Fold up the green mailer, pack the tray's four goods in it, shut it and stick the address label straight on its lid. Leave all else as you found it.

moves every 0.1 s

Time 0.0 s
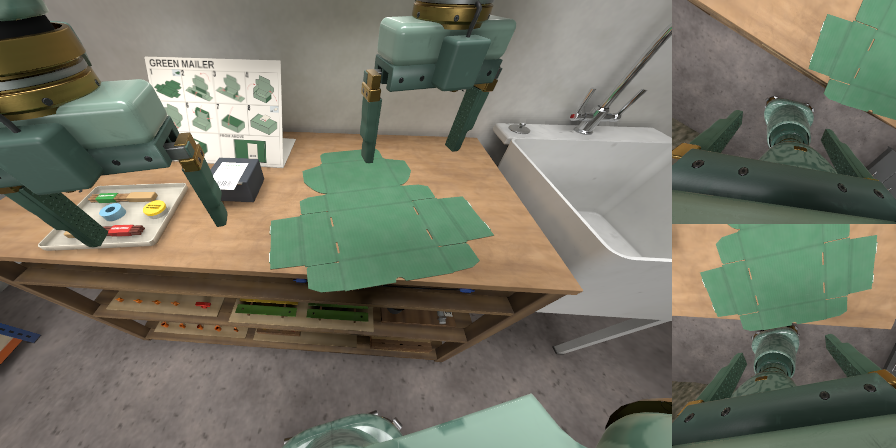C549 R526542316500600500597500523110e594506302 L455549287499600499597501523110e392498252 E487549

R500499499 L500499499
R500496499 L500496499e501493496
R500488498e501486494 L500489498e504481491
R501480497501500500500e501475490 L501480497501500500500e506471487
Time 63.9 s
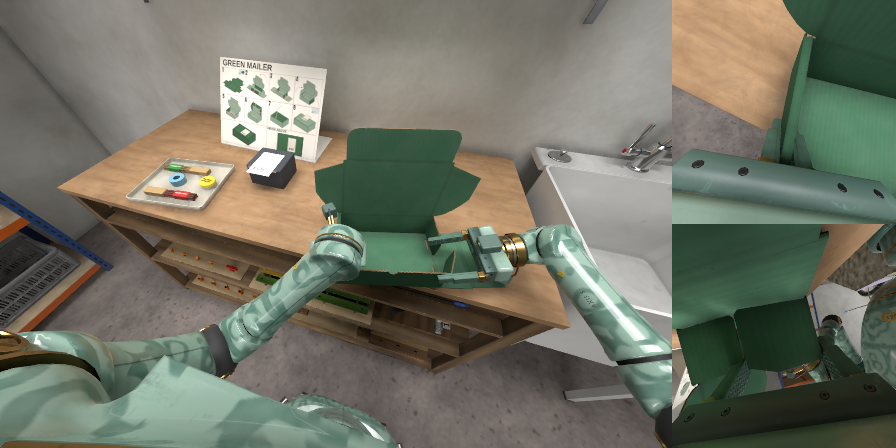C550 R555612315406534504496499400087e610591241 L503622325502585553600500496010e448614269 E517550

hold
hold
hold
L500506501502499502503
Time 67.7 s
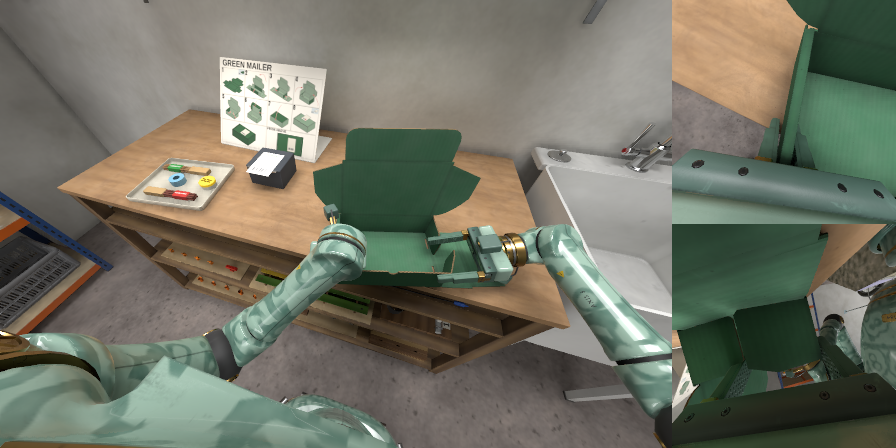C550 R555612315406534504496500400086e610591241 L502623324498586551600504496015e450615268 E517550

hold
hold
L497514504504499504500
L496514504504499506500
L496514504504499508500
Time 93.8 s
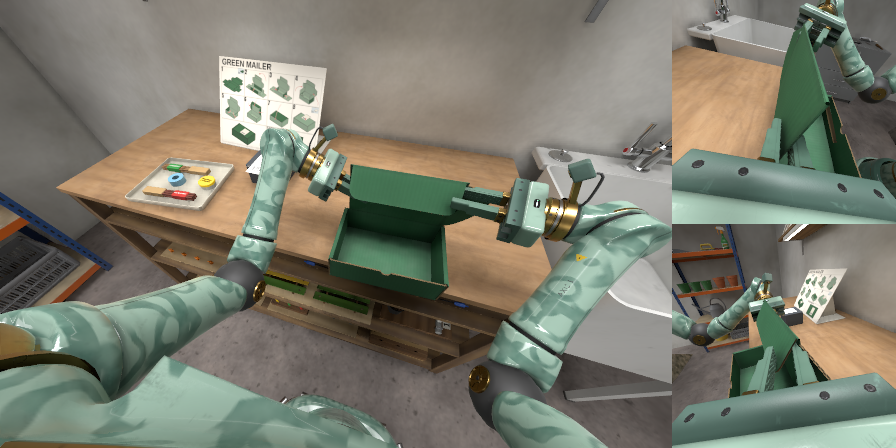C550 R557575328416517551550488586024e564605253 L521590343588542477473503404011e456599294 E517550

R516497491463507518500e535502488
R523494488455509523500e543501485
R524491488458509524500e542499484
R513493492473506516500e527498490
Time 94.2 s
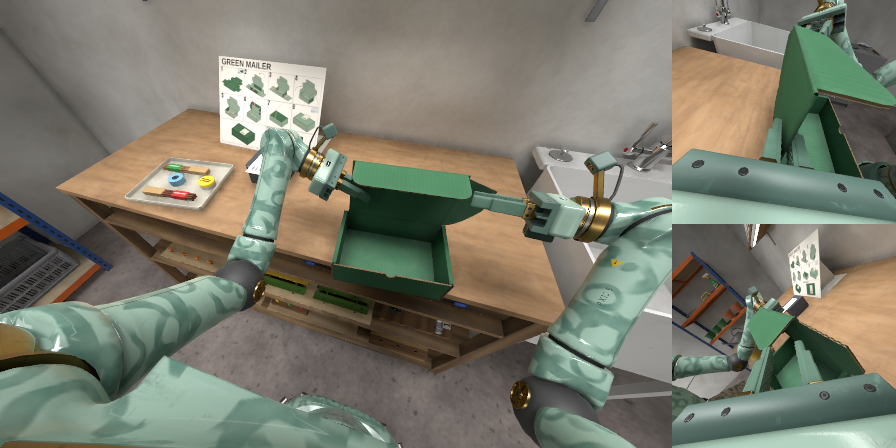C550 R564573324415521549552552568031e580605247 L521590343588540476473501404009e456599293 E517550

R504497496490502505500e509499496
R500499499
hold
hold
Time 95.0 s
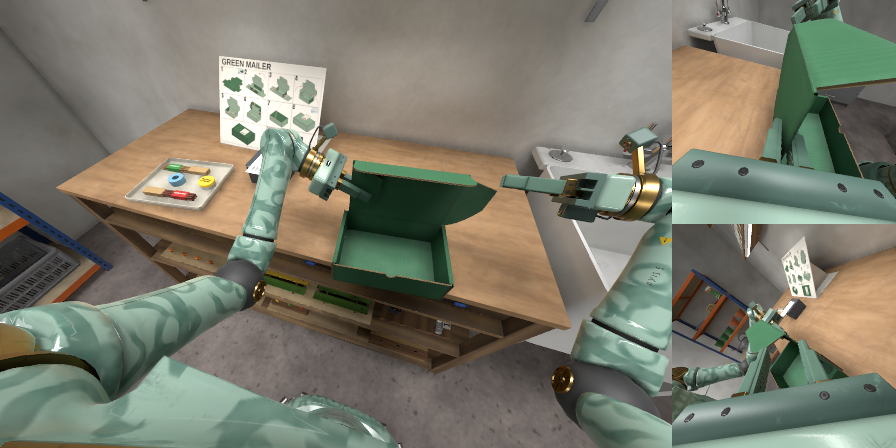C550 R576565330415523547552553567040e591595254 L521590343588541476473501404009e456599294 E517550

R519503540518491482500e503463537
R512513540519490481500e495466534
R500526529519490481500e486481523
R491538516518491482500e479500511
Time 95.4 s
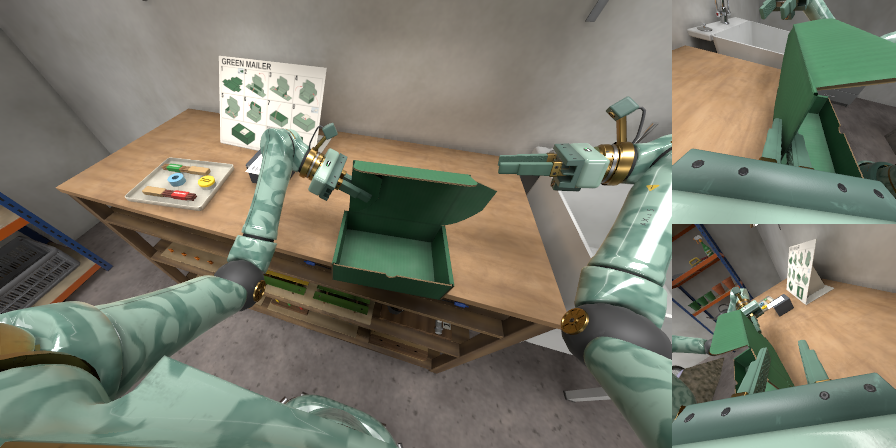C550 R582569344415531542550523584040e590582267 L521590343588540476473501404009e456599293 E517550

R485546507515494485500e475513502
R484545499510496489500e476520495
R492529481505498494500
R501511466502499497510
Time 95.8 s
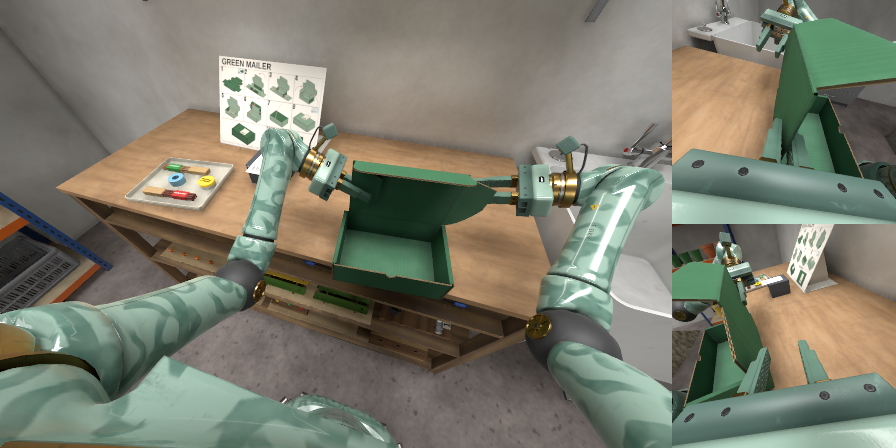C550 R576587344418539541543497590040e582590265 L521590343588540476473501404009e456599293 E517550

R499505462500499499500
R490505467499498500517
R481505478499496500500 L499500501500498500500
R476505488500493500506e499508490
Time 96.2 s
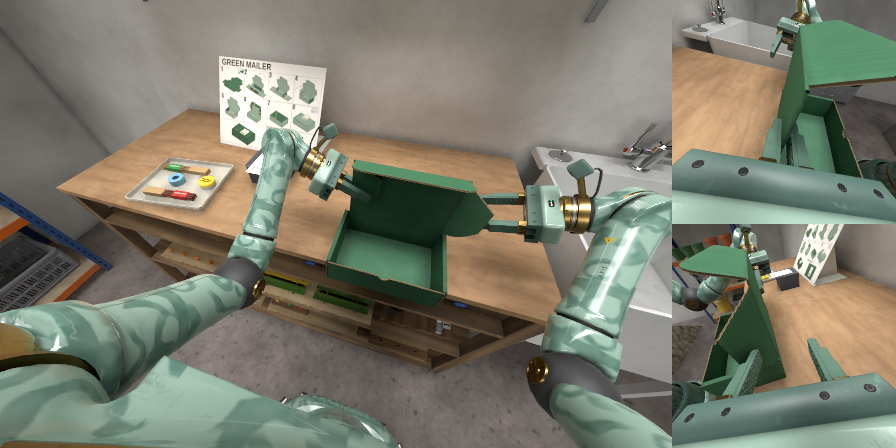C550 R573590331417540539541496591064e583599254 L521590342588540474471501404009e456599294 E517550

R472502498500492500500
R470499505500491500490
R470496510500491500500
R471494512500492500472
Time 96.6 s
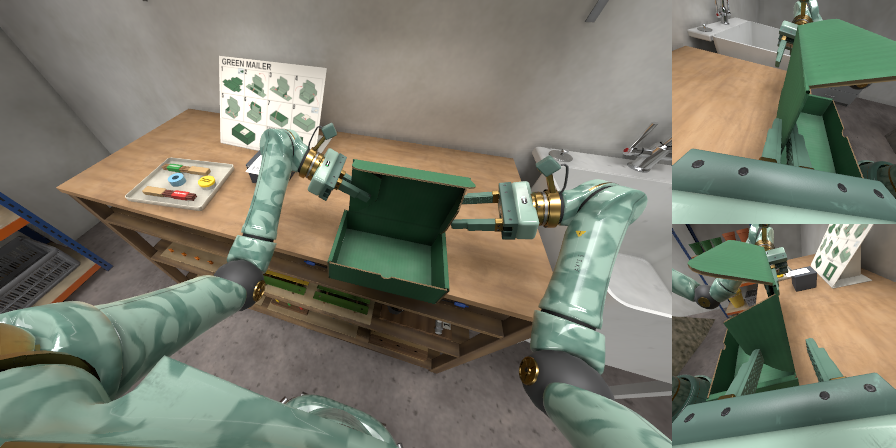C550 R561590332413541529530496595060e581598257 L521590343588540476474501404009e456599293 E517550

R474496513500492500500
R479499512500493500500e489488517
R487499507500495500500e491493511
R494499502500499500474
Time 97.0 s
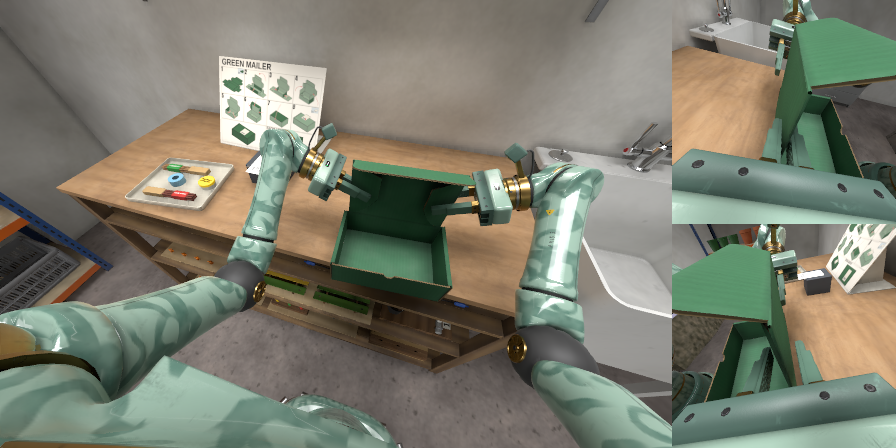C550 R553589337411541519519496598032e577594263 L521590343588540477474501403008e456599293 E517550

hold
hold
hold
hold
hold
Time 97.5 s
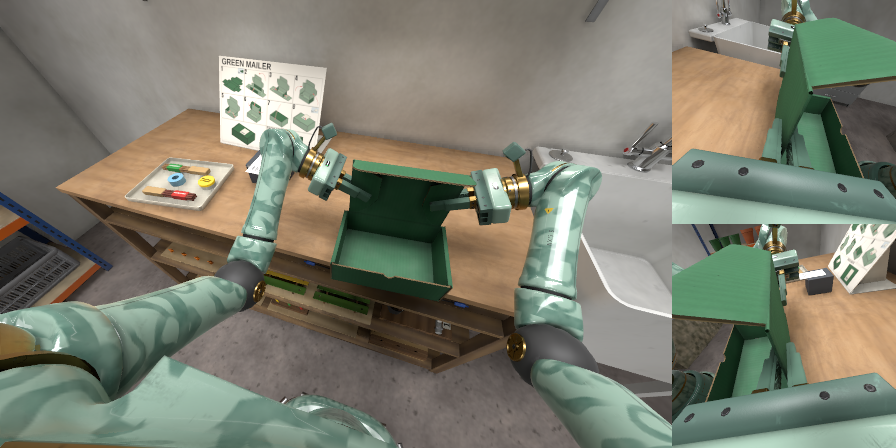C550 R552589336411541519519496598009e577594263 L521590343588540477474501403008e456599293 E517550

L499499491500500500536
L497499483500500500540
L497499478499501500540
R500499500 L492499481499501500540
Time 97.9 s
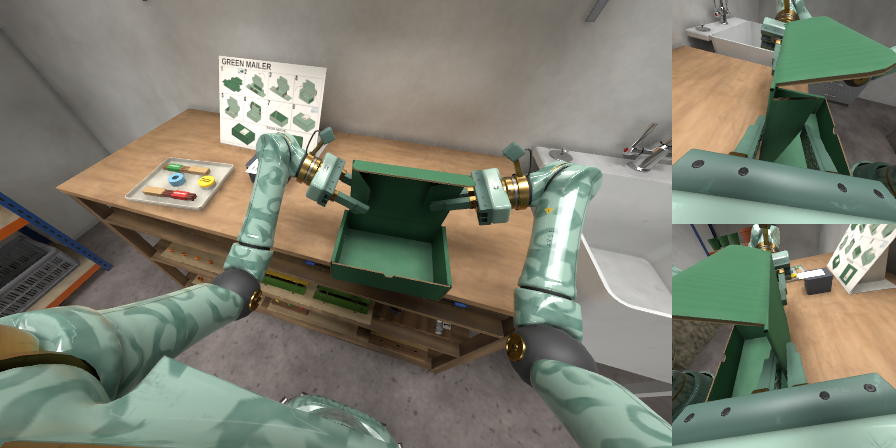C550 R552589336411541518518496598009e577594263 L520589338588541477474501403050e454602290 E517550

L472495494500501500530e476503499
L449490507e459496509
L437490511e449492511
R497499501 L437492509499499500500e448492506
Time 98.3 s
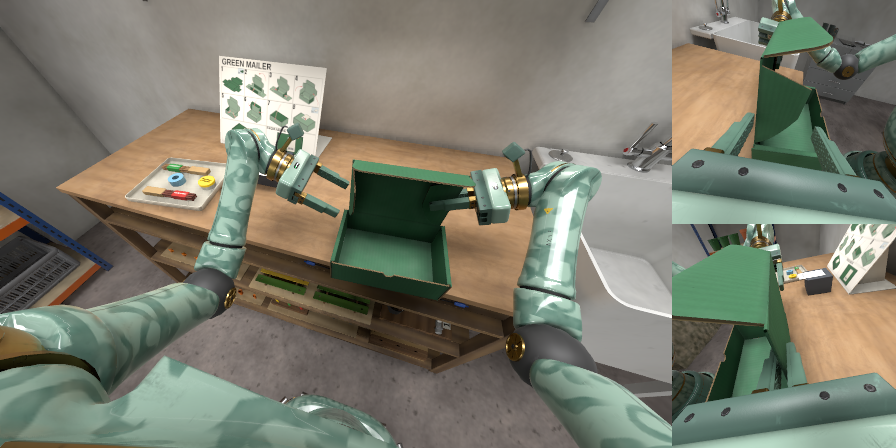C550 R552589337411541519519496598009e577594263 L502587338588541477474501403080e439602291 E517550

R483499509500501500500 L441495506498493506500e449492499
R467499518500502501500 L447498503497487513500e452491495
R458499523500502501500 L450500502497483518500e453488493
R457500523500503500500e471493511 L452500501496481520500e454485493
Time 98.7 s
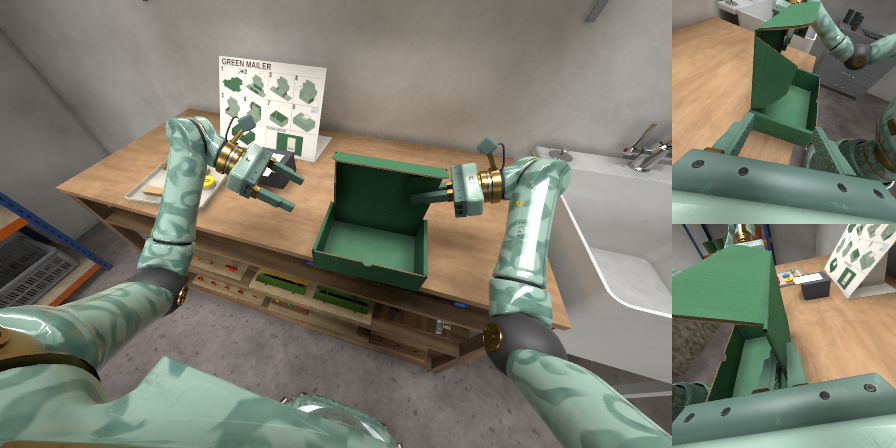C550 R541589344411540521522496598009e567592268 L478586340583555490492495400080e418598289 E517550

R459499522e480493508 L454500501496481521500e455481494
R459499522501503500500e488492508 L455499501496481521500e457476494
R460499522e494491507 L455499502496480520500e458472494
R463499520500502500500e496490508 L454500501496480520466e460469493
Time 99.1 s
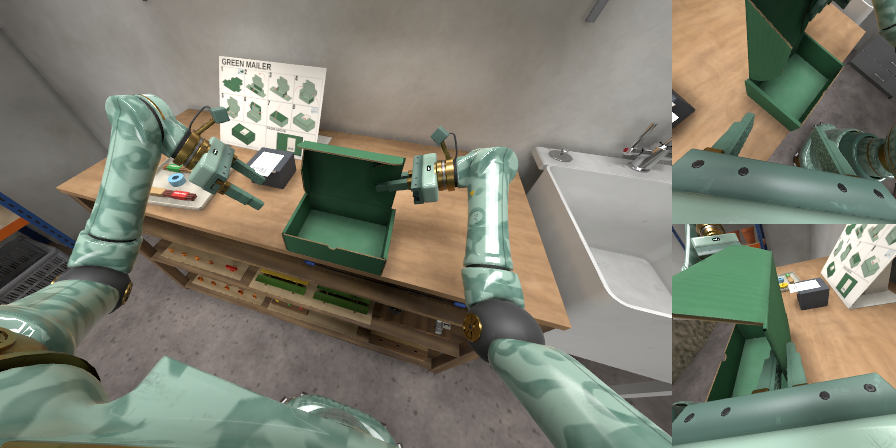C550 R523589353412541524525496597009e561588271 L459586341563578508524491403080e399589286 E517550

R472499515500502500500e495492507 L454500501496480521500e463467494
R480499509501502500535e496495504 L455500501496480521500e467463495
R488500497 L455500501496481520500e472462495
R494499486500501501540 L457499500496482519500e476463495
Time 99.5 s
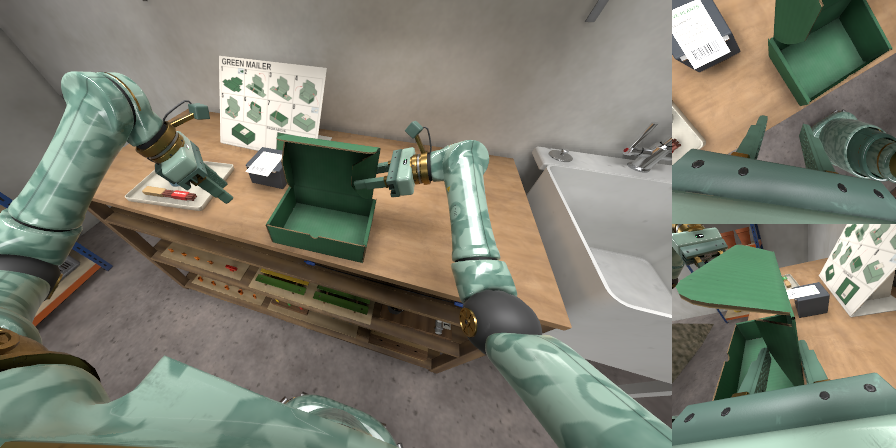C550 R513589357413541526527495596044e559586272 L439587341532593517554497416046e384573283 E517550

R496500481500500501536 L474499500497489512500e487477498
R500499481 L491499500499496505500
R523495484
R547490485
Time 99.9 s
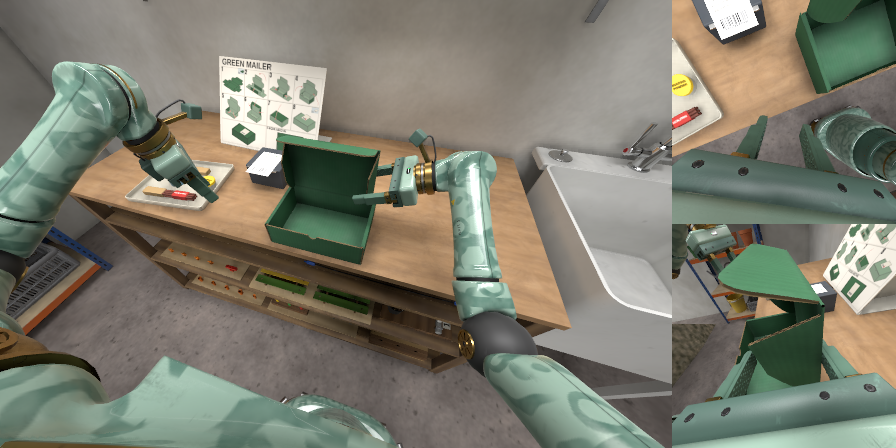C550 R516588349413540527527496596080e561593267 L432587342519597517562502421046e381568283 E517550

R556490478
R553492469499500500500
R542496464493503500500e535514475
R532498462487507501500e531514472
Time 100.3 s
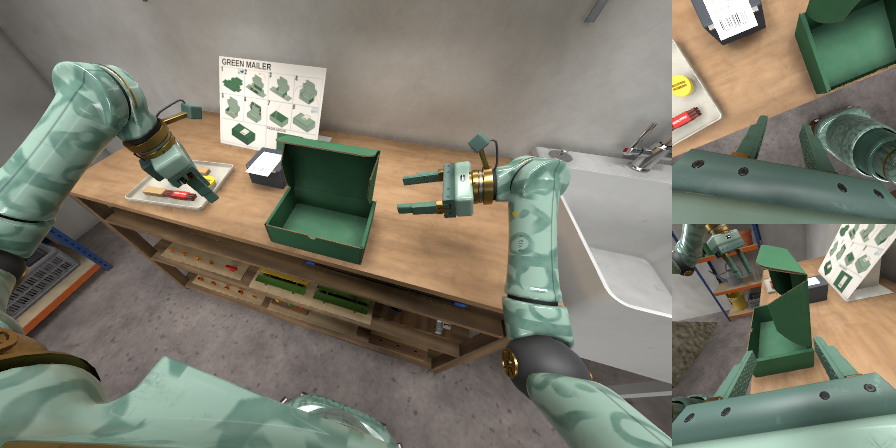C550 R538585338414542528530499595080e577597259 L432587342519597517562502421046e381568283 E517550

R526499465482511502500e530511472
R523499468478513503500
R522500470476514503500
R522500470476515502500
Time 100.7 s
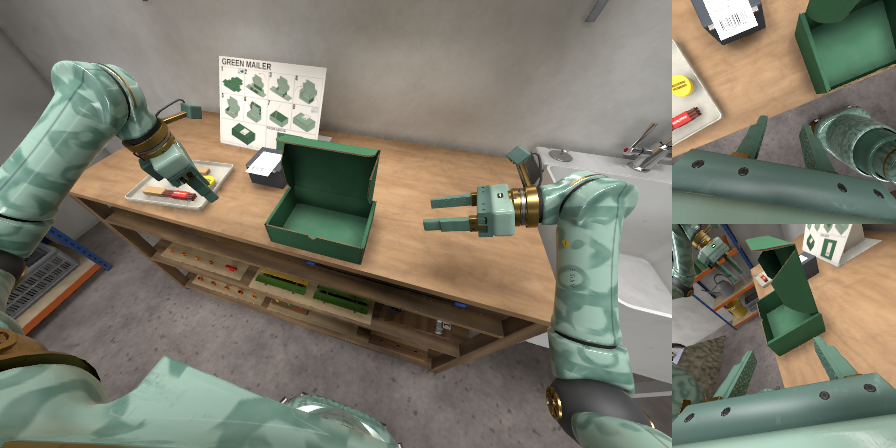C550 R548585324418548531548528583080e591600247 L432586342519597517562502421046e381567283 E517550

R522500470476515502500
R522499470476515503500e534490474
R522499470476515503500e533487474
R522499470475515503500e533484473
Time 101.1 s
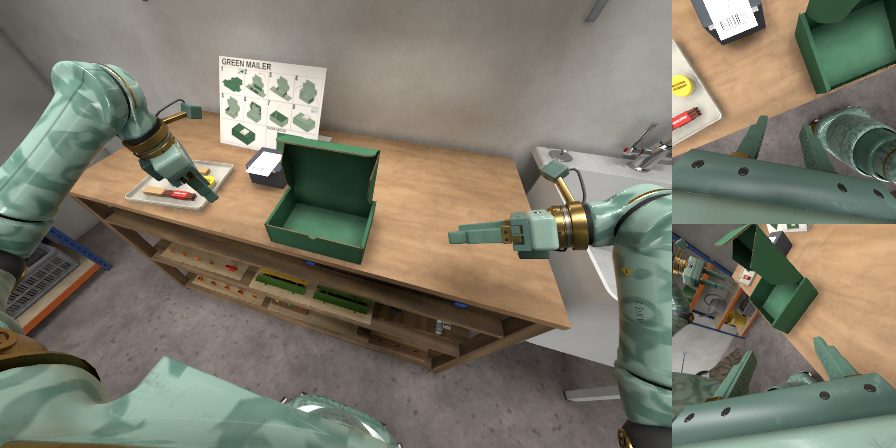C550 R557585311424557531564554555080e605597235 L432586342519597517562502421046e381567283 E517550

R522500469475515502500e533480473
R522500470476515502460
R522499470476515503460
R522500470476515503460
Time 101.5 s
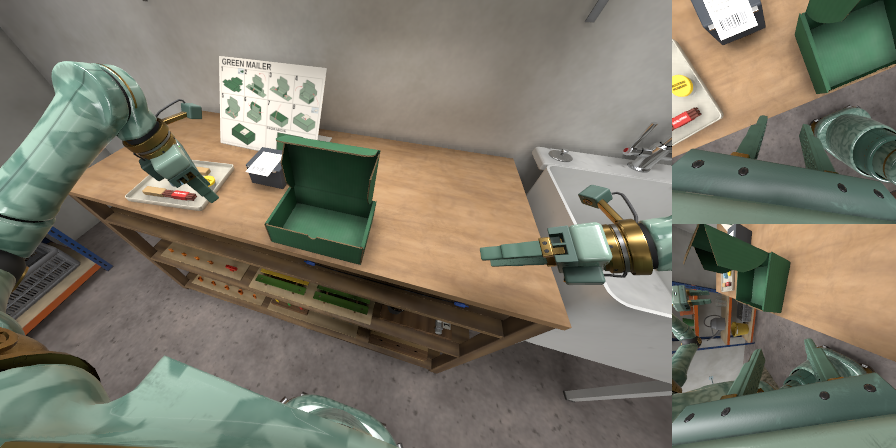C550 R567586298429565526570569517041e619588223 L432587342519597517562502421046e381568283 E517550

R522500471476515502489
R521499473477514502500e520472474
R513499483486509501500
hold
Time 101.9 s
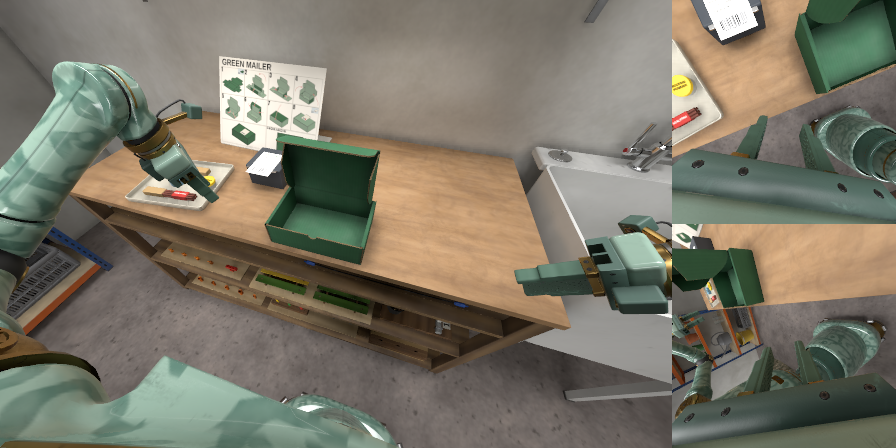C550 R575586288432571520568571482030e627577213 L432587342519597518562502421046e381568283 E517550

hold
R501499500
hold
B502506500
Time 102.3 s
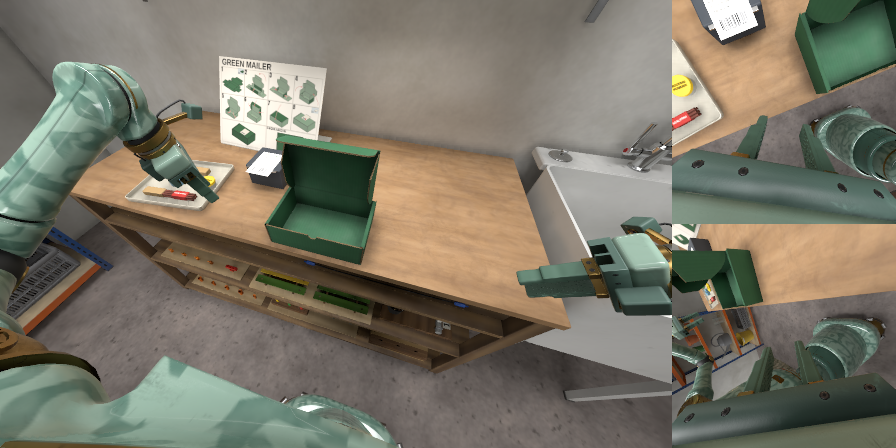C550 R575586287432571520569570482030e627577212 L432587342519597517562502421046e381568283 E517550

B506518500
R498500501499500500500 B510530501
B513540501
B516548501
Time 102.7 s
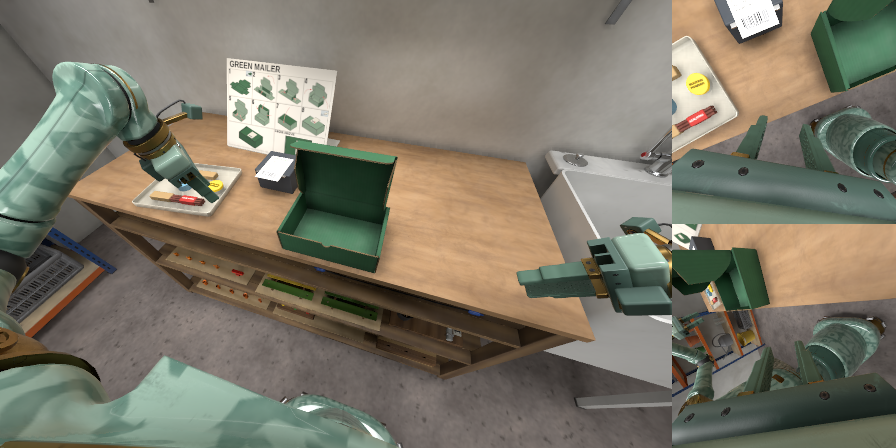C550 R575586287432571519568571481030e627577213 L432587342519597518562502421046e381568283 E517550

R499499500 B518554501
B520559501
B521560501
B520558501
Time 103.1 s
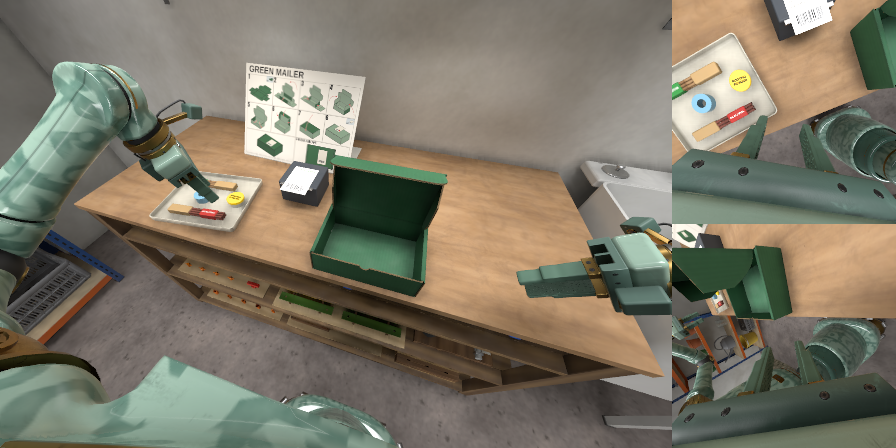C550 R575586287432571519568570481030e628577212 L432587342519597517562502421046e381568283 E517550

B517553501
B515546501
B512536500
B508525500
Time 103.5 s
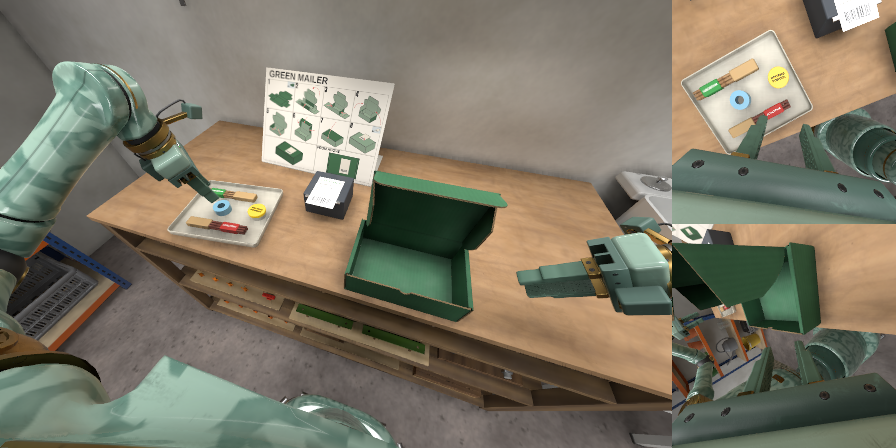C550 R575586287432571519569570481030e628577212 L432587342520597517562502421046e381568283 E517550

B504513500
hold
hold
hold
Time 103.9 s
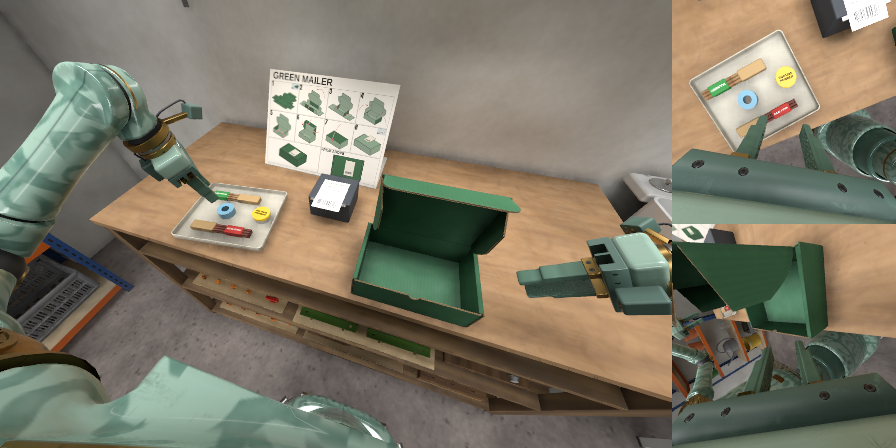C550 R575586287432571519568571481030e627577213 L432587342519597517562502421046e381568283 E517550

hold
hold
hold
L496506500499510503500
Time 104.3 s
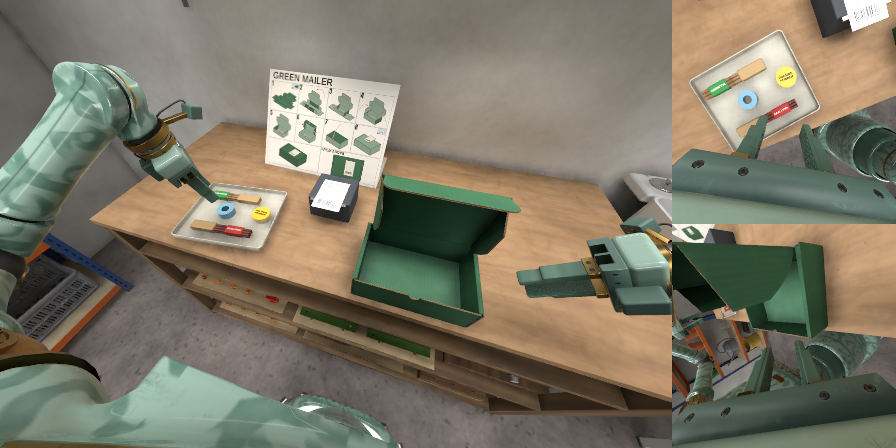C550 R575586287432571519568570481030e628577213 L432587342519597517562502421046e381568283 E517550

L491513502498520506500
L489517503498523507500
L490517502498524507494
L491517501498524508500e502501503
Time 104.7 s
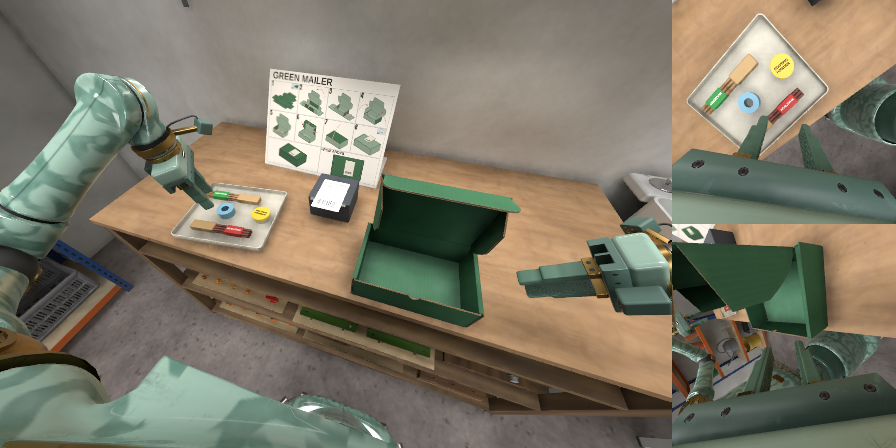C550 R575586287432571519568570481030e628577213 L428593343515599509533504406040e383570284 E517550

L491517501498523508500e500497503
L491518501498523507500e501499502
L492519501498523507500e503502502
L492521501498522507500e505508501
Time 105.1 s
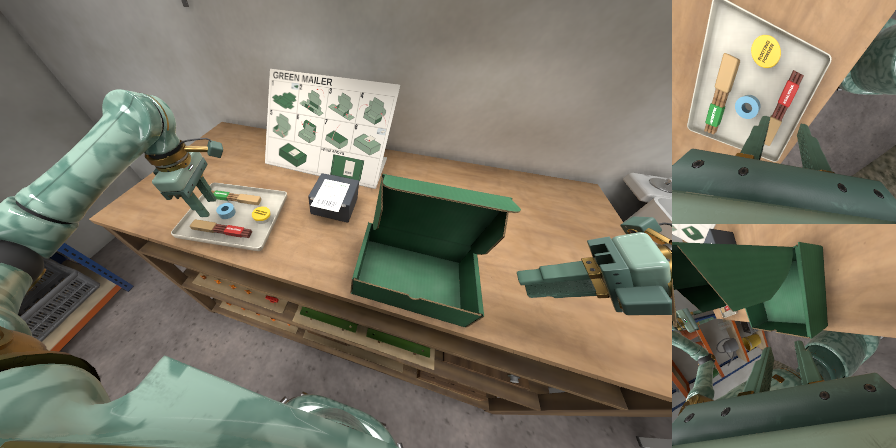C550 R575586287432571519568570481030e628577213 L424602343506600502497502400040e383570285 E517550

L492522502499519506500e505510500
L495515501499511504500
hold
hold
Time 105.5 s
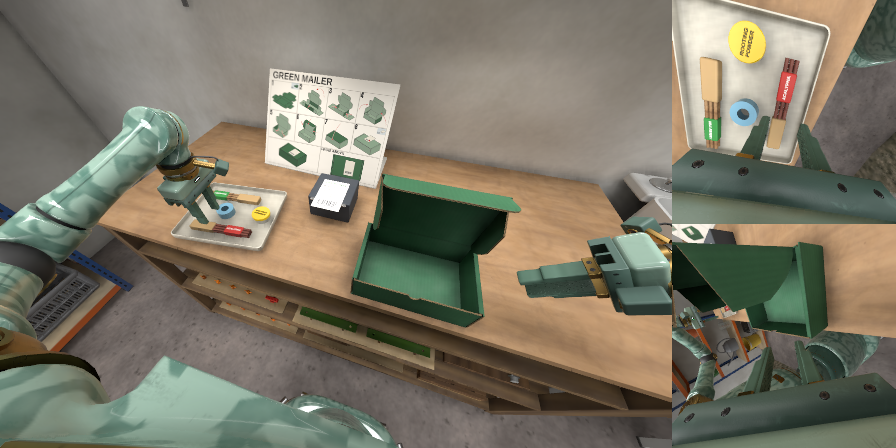C550 R575586287432571519568570481030e628577212 L422608344500600499479499402040e385573285 E517550

hold
hold
hold
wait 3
L498516502
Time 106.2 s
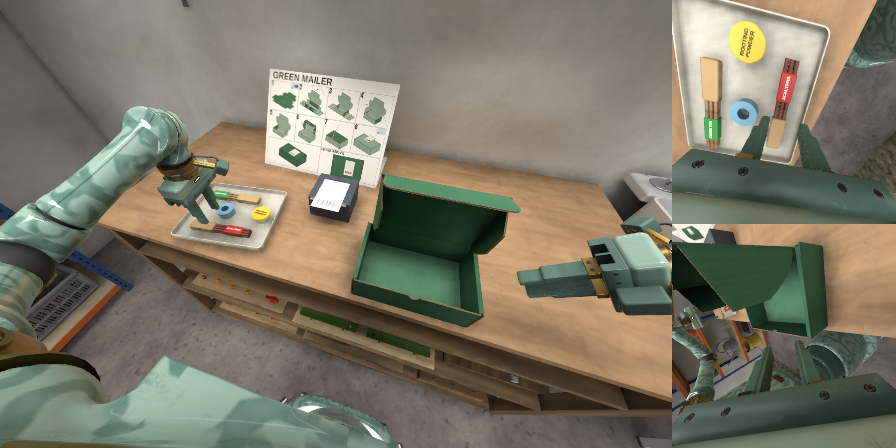C550 R575586287432571519568571481030e628577213 L422608344500600500480500402040e385573285 E517550

L496531505
L497533504
L499527501e512523492
L500520499
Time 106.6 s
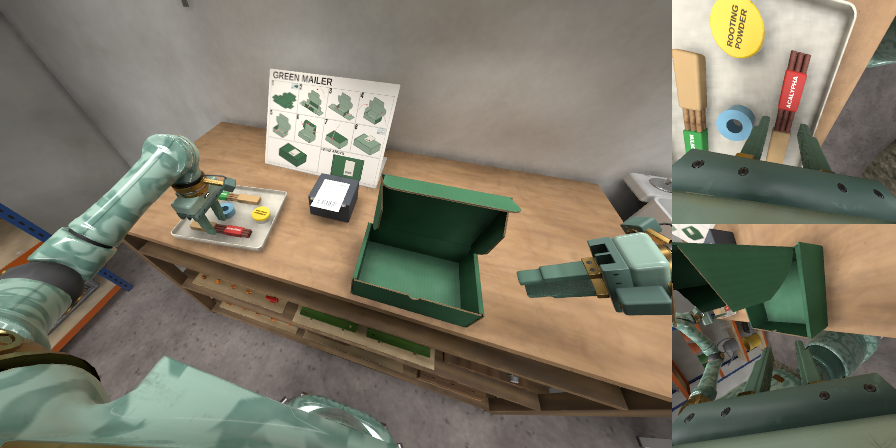C550 R575586287432571519568570481030e628577213 L421622345500600499480499402040e390582283 E517550

L500515499
L500508500
L499502500
hold
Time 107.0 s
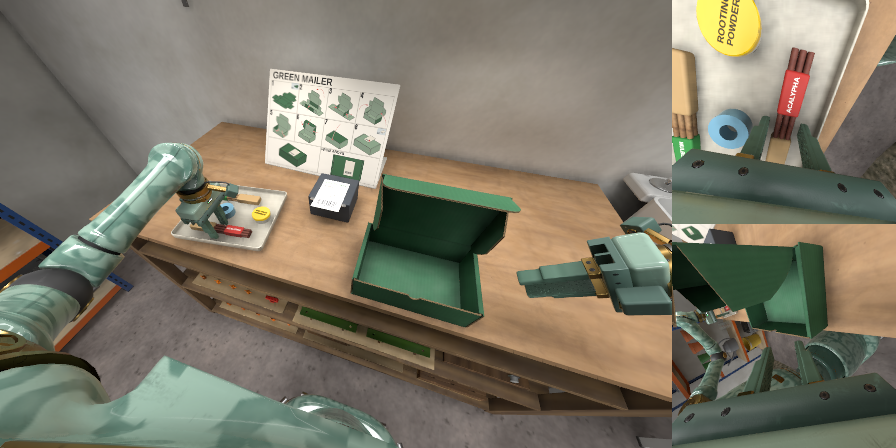C550 R575586287432571519568570481030e628577213 L421625345500600500480500402040e391586281 E517550

L500499500500500500478
hold
hold
L500500499
L500500499501500500494
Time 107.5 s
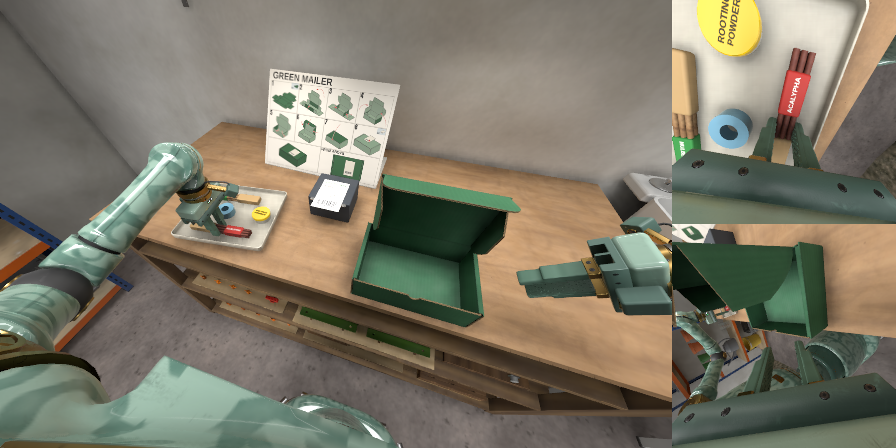C550 R575586287432571519568571481030e628577213 L421625345500600500480500402023e391585282 E517550

hold
hold
L500487500
L501473500
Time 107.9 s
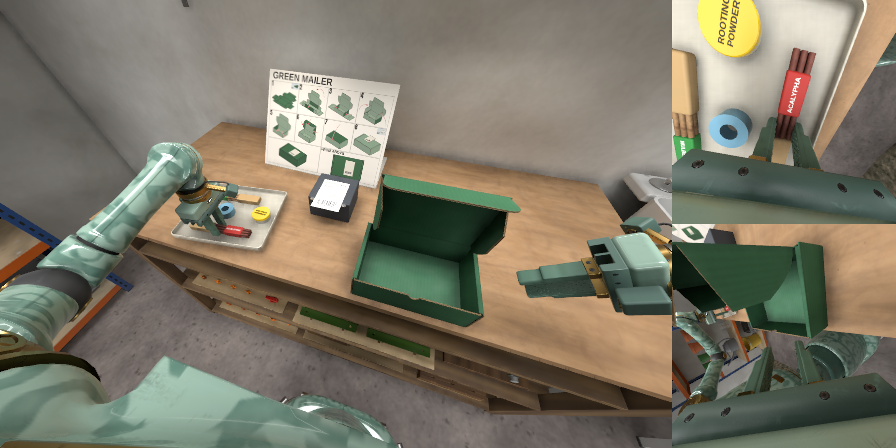C550 R575586287432571519568570481030e628577212 L421623345500600500480500402023e390584282 E517550

L507457497
L515448492500500499500e486463514
L523448488e490464515
L532455484500501499500e494466516
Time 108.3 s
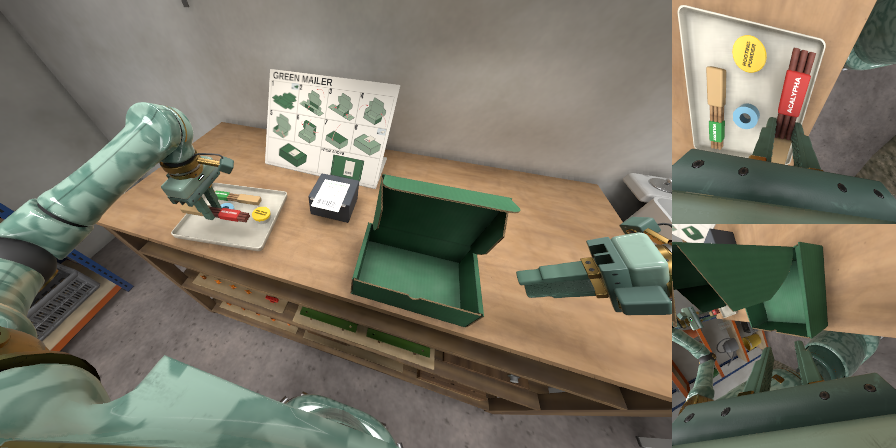C550 R575586287432571519568570481030e628577213 L427603343500600501480501402023e385570288 E517550

L541472479501502499500e499474515
L549485474e507487516
L552494472501502499500e516499519
L554498473e523504523
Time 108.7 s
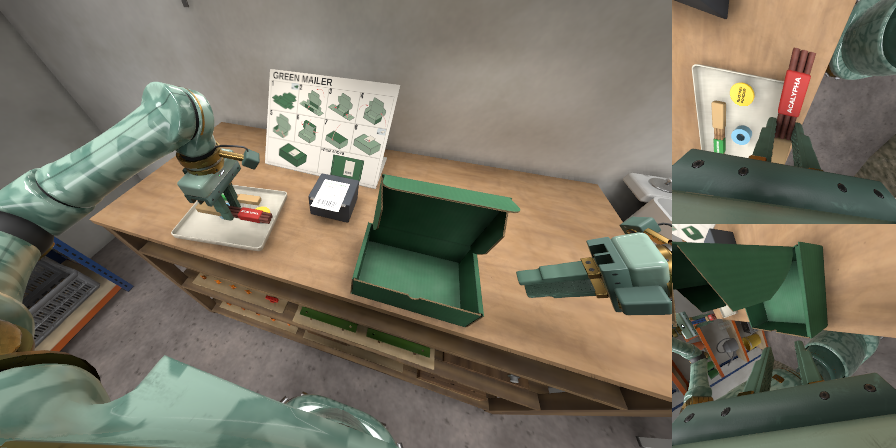C550 R575586287432571519568570481030e628577213 L446595332500600503477503403023e388563295 E517550

L555500473501502498500e527502525
L554500473501502498500e529497526
L553499472501502499500e536497528
L555499472501502499500
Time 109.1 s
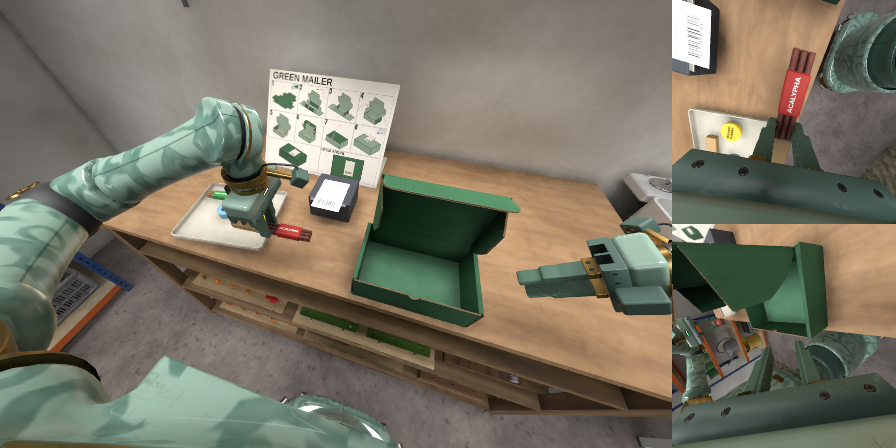C550 R575586287432571519568570481030e628577213 L469595321501600505475505403023e401562307 E517550

L555499473501502499500
L555499473501501499500
L555499475501501499500e556500520
L556500476501502498500e560502514
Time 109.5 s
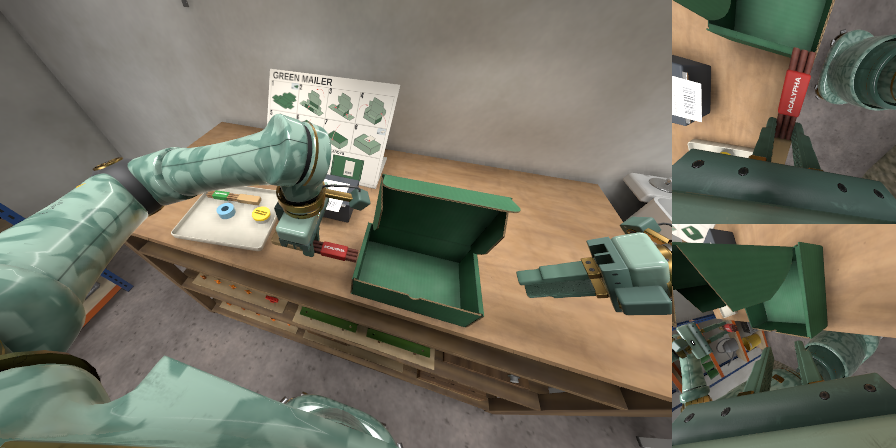C550 R575586287432571519568570481030e628577213 L492595310501600507473507404023e423561317 E517550

L557500479501502498500e561500509
L558500483503501499500e562498505
L556503486508501497500e559503498
L554506490514501495500
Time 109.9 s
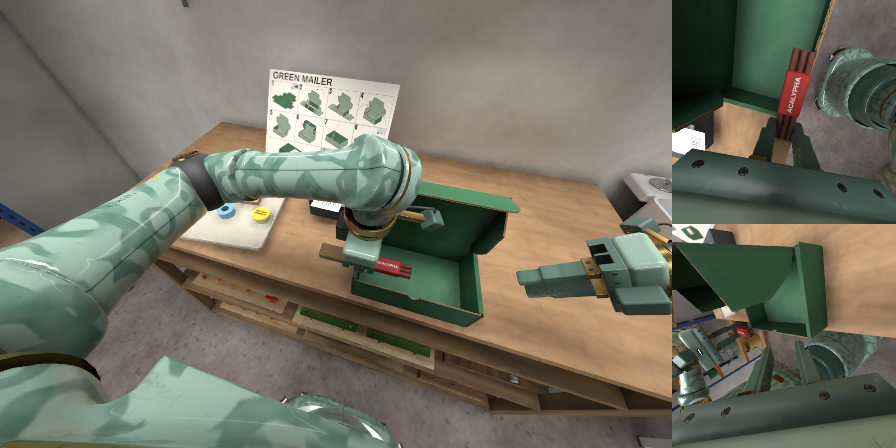C550 R575586287432571519568570481030e627577213 L516596302502599513471513405023e449561320 E517550

L552508498517500494500e546503492
L550509508516500494500e540507489
L548510517513501494500
L546514523510501496500
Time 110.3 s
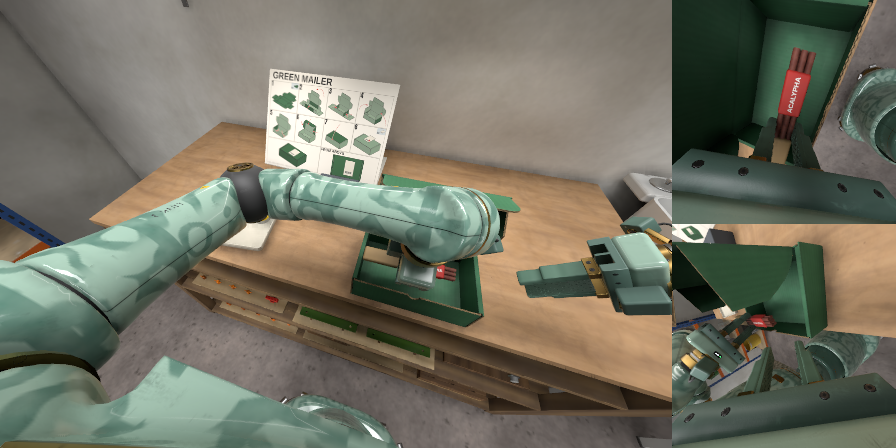C550 R575586287432571519568570481030e627577213 L538600305509594534473535410023e467564315 E517550

L536526525506500497500
L524537524503500498500
L513537520
L506532516
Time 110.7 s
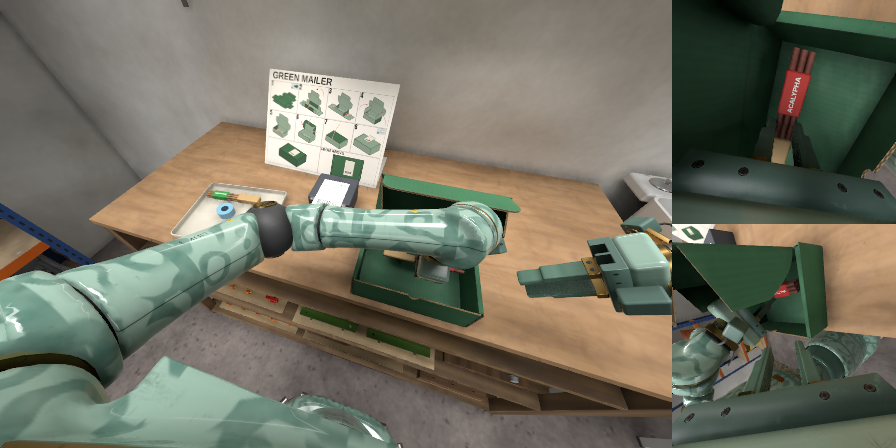C550 R575586287432571519568570481030e628577212 L549613315511592538474540412023e473576307 E517550

L503525511
L502518507501501500516
L501509504
L500503501500500499500
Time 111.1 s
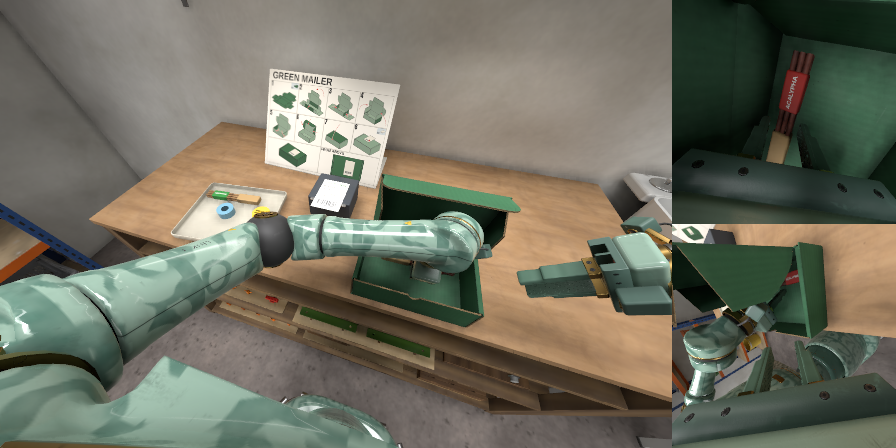C550 R575586287432571519568570481030e628577213 L551621319511591539473541413039e473579305 E517550

hold
hold
hold
L499486494
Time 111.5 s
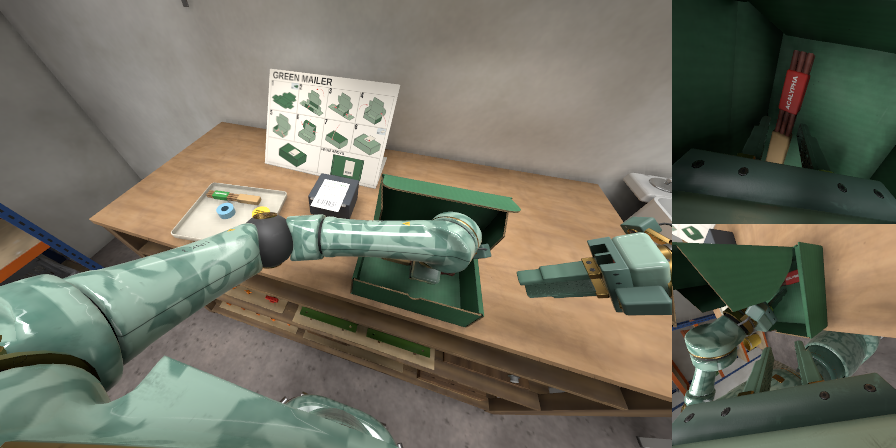C550 R575586287432571519568571481030e627577213 L551622319512591539474541413039e472580305 E517550

L496471487
L492459480
L486454476
L473461473498500501500
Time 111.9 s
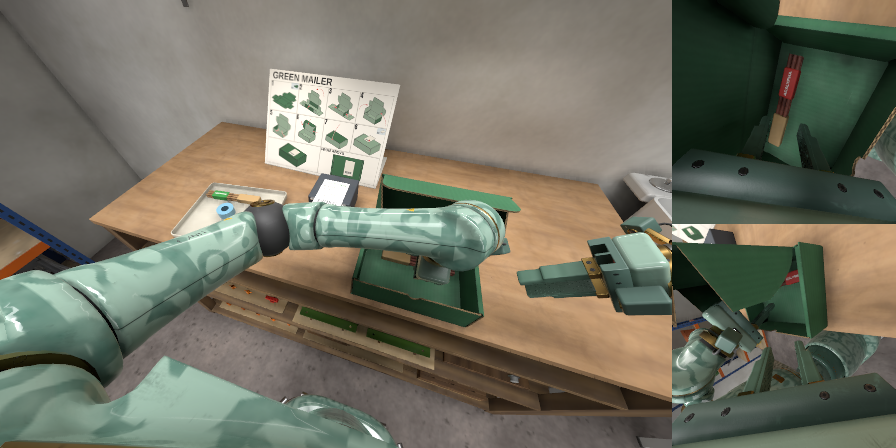C550 R575586287432571519568571481030e627577213 L547606311513591539474541413039e472573309 E517550

L460473472494500502500e478462525
L451483477489500504500e468460525
L447488484484499506500e460471520
L446490494481499507500e454484514
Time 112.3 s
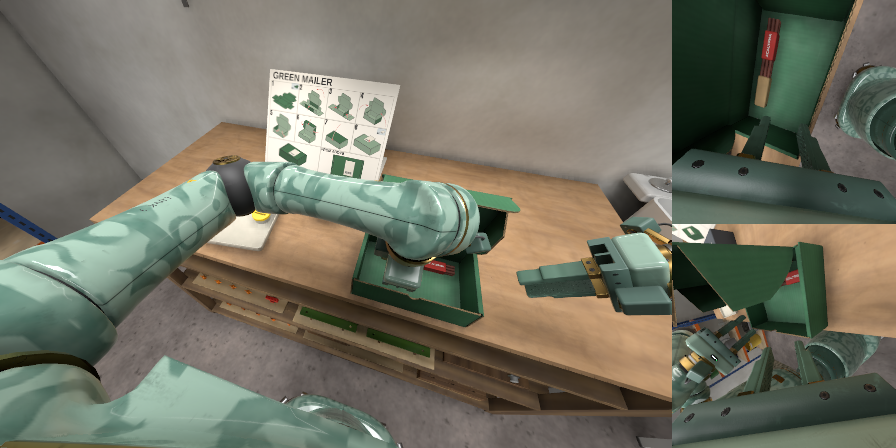C550 R575586287432571519568571481030e627577213 L527598302509596526472527408039e459560319 E517550

L445490504481500507500e447491509
L443494511487500504500e441496503
L440497516e436500497
L441499523498499502500e437503491
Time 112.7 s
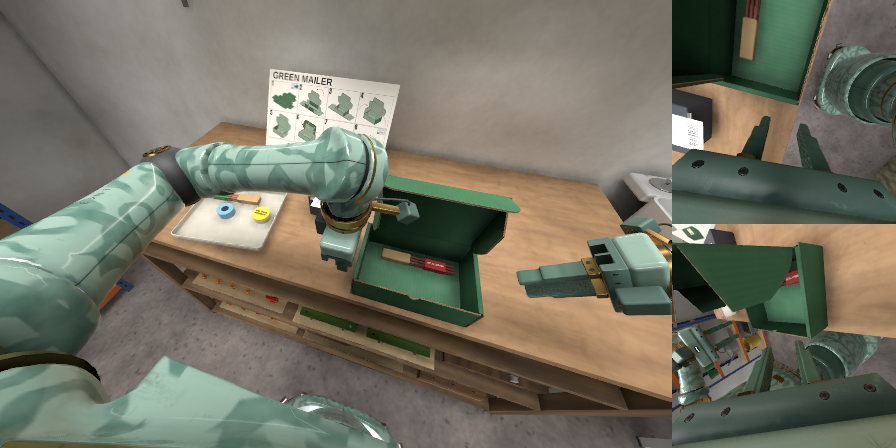C550 R575586287432571519568571481030e627577212 L503595306504600508471509405039e433558320 E517550

L444500531498498502500
L449501538
L451500542499498501500
L452500542499498501500e462504481
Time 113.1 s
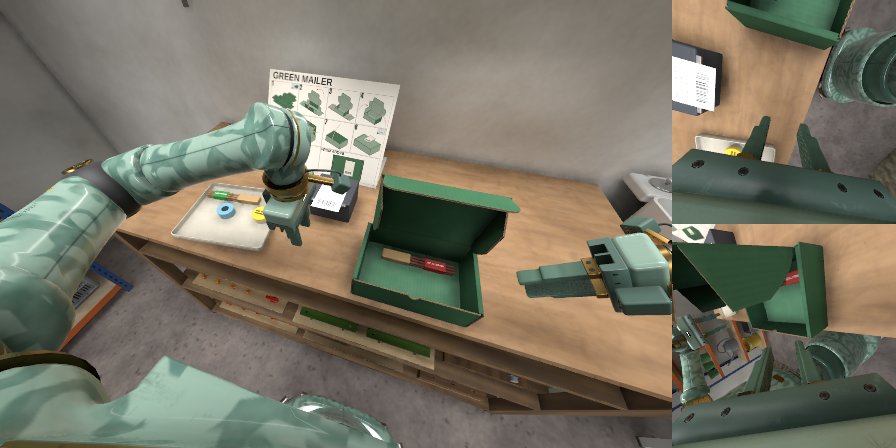C550 R575586287432571519568571481030e628577213 L481595321502600506474506404039e410560313 E517550

L452500542499499501500e469504481
L452501543499499501500e475502483
L451500543499498501500e480500486
L452501543499498501500e486501490
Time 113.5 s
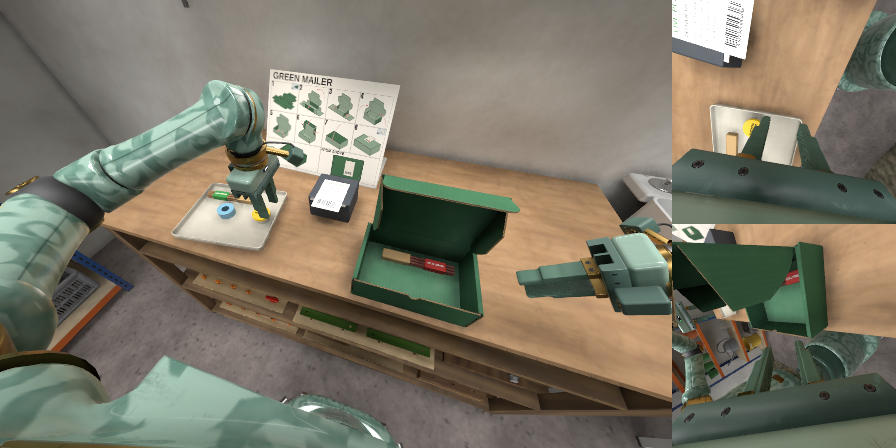C550 R575586287432571519568571481030e628577213 L463596338502600504475504403039e398561305 E517550

L453501543499498501500e492501494
L453500543499499501500
L452501543499499501500
L453506542500498501500
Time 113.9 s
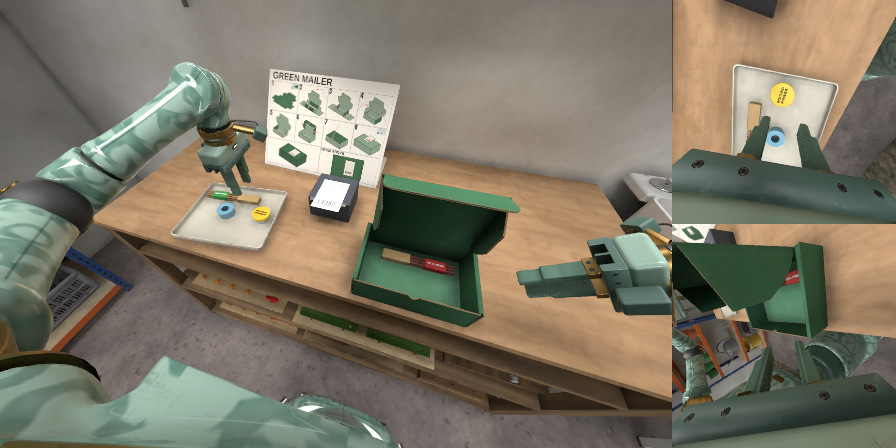C550 R575586287432571519568571481030e628577213 L440596359501600500477500403039e397561304 E517550

L455512541500498501500
L458524538
L465532531
L479524518501500501500
